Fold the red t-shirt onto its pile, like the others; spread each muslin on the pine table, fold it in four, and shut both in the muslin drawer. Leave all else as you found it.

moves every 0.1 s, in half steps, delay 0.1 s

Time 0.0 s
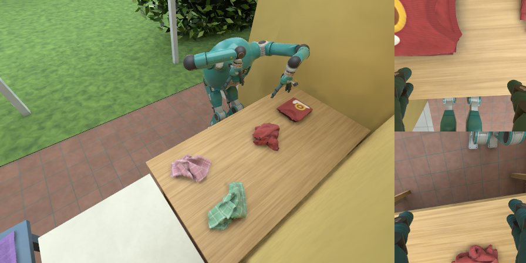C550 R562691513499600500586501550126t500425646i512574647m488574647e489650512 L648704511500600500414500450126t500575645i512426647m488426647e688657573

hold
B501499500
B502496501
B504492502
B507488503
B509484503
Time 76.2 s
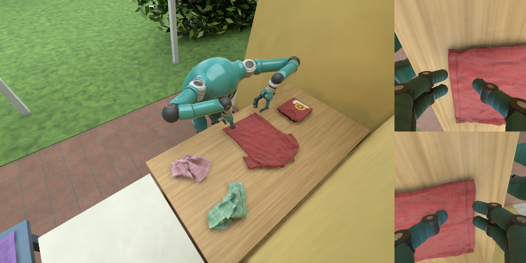C550 R553722452525594522451493587033t500474645i512525647m488525646e468662413 L611722492473595485547500412033t500526646i512475646m488475647e673673559

R527478516505528507500 L539476472496528486500
R531478518505528507500 L542478468496526486500
R533480520503528508500 L546480465496526486500
R535482519503528508500 L547482463496528484500
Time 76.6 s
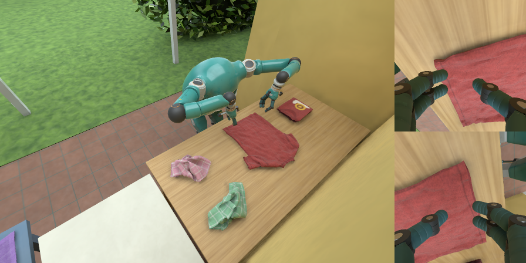C550 R559717455524595520471488595033t500474645i512525647m488525646e477659410 L619717486479597487528493404033t500526646i512475646m488475647e673673554

R537484521503528508500 L547484461496528484500
R540486523505528507500 L547486461496526486500e497496476
R540490523505528505500 L545488461496526486500e497492478
R540492523503528506500 L543490462494526487500
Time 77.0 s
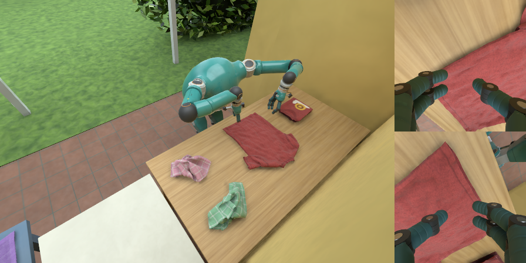C550 R566714460522596517492484598033t500474645i512525647m488525646e491656409 L630714478487598488507489401033t500526646i512475646m488475647e673673548

R537494521503528508500 L539494462494528487500
R537498521503528508500e557482506 L537498464496528486500
R537500521501530508500e560476512 L533500465498528488500
R538500523499528508500 L532500467499526490500
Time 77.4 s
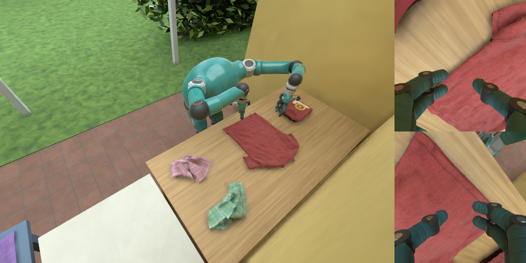C550 R575712465520597515514482597033t500474645i512525647m488525646e504653410 L639712470494599487485487402033t500526646i512475646m488475647e672673543

R540502525499528508500 L532502467499528490500
R540502527497528508500 L532502465501528490500
R542504528497528510500 L530504466501528492500
R542506528499530510500 L532504465501528492500
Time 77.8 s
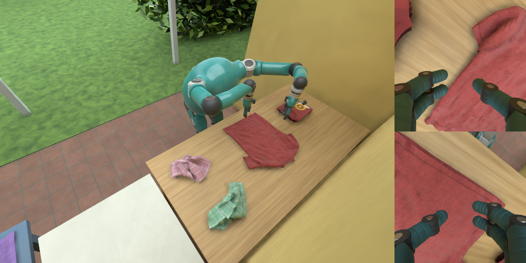C550 R583713470516598509535486592033t500474645i512525647m488525646e519648414 L646712463498599489464489407033t500526646i512475646m488475647e671674538

R543506530499528508500e559458546 L532508465501528490500
R545508534499528508500e552406582 L530508466499528490500
R547508534497528508500e547388607 L528508468499528492500
R549508532497528508500e550408612 L528510466501528492500
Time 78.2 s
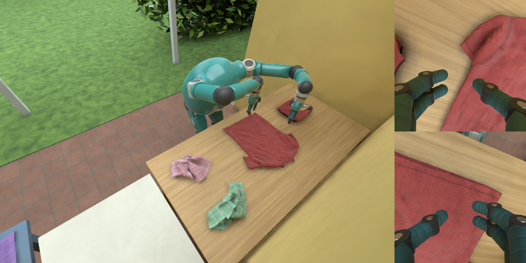C550 R592715477510599505555490583033t500474645i512525647m488525646e532637425 L653714456502599489444492417033t500526646i512475646m488475647e670675532

R549514530499528508500e553438608 L529514464501528490500
R551516531499528508500e555460603 L529516462499528490500
R551518535497528508500e556482597 L527518464499528492500
R551518533499526508500e556500583 L524518466501526492500
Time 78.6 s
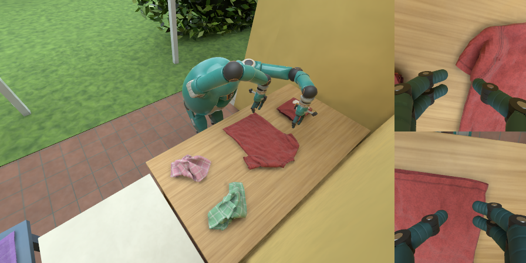C550 R603717484504600501572496569033t500474645i512525647m488525646e544623449 L660717448506599489428497431033t500526646i512475646m488475647e668676526

R535512519501516506500e535506548 L515512478501516494500
R513504506500506502500e512504514 L505504489499506496500
hold
hold
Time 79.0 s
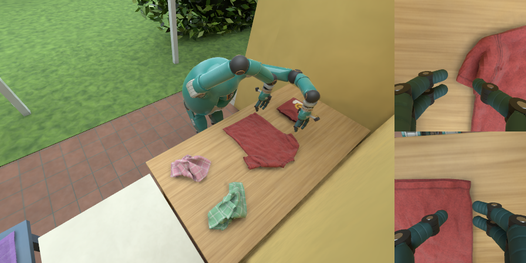C550 R610720488499600500581501559033t500474645i512525647m488525646e552623461 L664719443509599489419500441033t500526646i512475646m488475647e666677522

hold
hold
R498502502500474498500t500502500i500498500m500499500 L500504500500500502500
R499504504498448498500t500510497i500492498m500492498 L500506500
